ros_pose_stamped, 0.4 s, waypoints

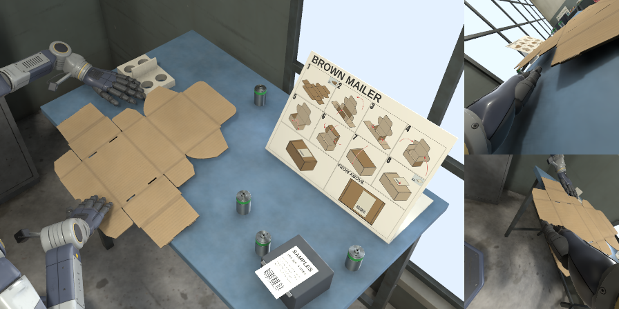R 313 -95 769, 5 5 -100, 66 75 7, 29, tips 56 104 74, 26 142 99, 5 154 100, -17 145 97, -40 123 85. L 652 264 764, 29 -39 -88, -28 84 -46, 28, tips 55 -104 75, 26 -141 100, 4 -154 102, -18 -145 97, -40 -123 85. Base. Camera 117 -858 1864, 45 50 -75, 74 -67 0
right_pose: {position: {x: 0.3134, y: -0.0947, z: 0.7687}, orientation: {x: 0.353, y: 0.935, z: 0.031, w: 0.013}}
right_gripper: {position: 0.0295}
right_thumb: {thumb_x: 0.0556, thumb_y: 0.1037, thumb_z: 0.0744}
right_index: {index_x: 0.0263, index_y: 0.1420, index_z: 0.0990}
right_middle: {middle_x: 0.0048, middle_y: 0.1542, middle_z: 0.1001}
right_ring: {ring_x: -0.0172, ring_y: 0.1454, ring_z: 0.0969}
right_little: {little_x: -0.0402, little_y: 0.1232, little_z: 0.0848}
left_pose: {position: {x: 0.6523, y: 0.2637, z: 0.7641}, orientation: {x: -0.173, y: 0.953, z: -0.224, w: 0.110}}
left_gripper: {position: 0.0284}
left_thumb: {thumb_x: 0.0551, thumb_y: -0.1037, thumb_z: 0.0747}
left_index: {index_x: 0.0264, index_y: -0.1408, index_z: 0.1004}
left_middle: {middle_x: 0.0044, middle_y: -0.1535, middle_z: 0.1024}
left_ring: {ring_x: -0.0176, ring_y: -0.1450, ring_z: 0.0973}
left_little: {little_x: -0.0396, little_y: -0.1226, little_z: 0.0853}
base: {forward: 0.0000, left: 0.0000, turn_left: 0.000}

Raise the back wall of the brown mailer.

right_pose: {position: {x: 0.3135, y: -0.0947, z: 0.7683}, orientation: {x: 0.354, y: 0.935, z: 0.029, w: 0.012}}
right_gripper: {position: 0.0290}
right_thumb: {thumb_x: 0.0556, thumb_y: 0.1036, thumb_z: 0.0744}
right_index: {index_x: 0.0266, index_y: 0.1446, index_z: 0.0954}
right_middle: {middle_x: 0.0038, middle_y: 0.1523, middle_z: 0.1031}
right_ring: {ring_x: -0.0175, ring_y: 0.1451, ring_z: 0.0972}
right_little: {little_x: -0.0403, little_y: 0.1232, little_z: 0.0848}
left_pose: {position: {x: 0.6520, y: 0.2637, z: 0.7644}, orientation: {x: -0.174, y: 0.953, z: -0.224, w: 0.110}}
left_gripper: {position: 0.0286}
left_thumb: {thumb_x: 0.0556, thumb_y: -0.1038, thumb_z: 0.0739}
left_index: {index_x: 0.0264, index_y: -0.1438, index_z: 0.0965}
left_middle: {middle_x: 0.0045, middle_y: -0.1537, middle_z: 0.1025}
left_little: {little_x: -0.0392, little_y: -0.1232, little_z: 0.0851}
base: {forward: 0.0001, left: 0.0000, turn_left: 0.000}
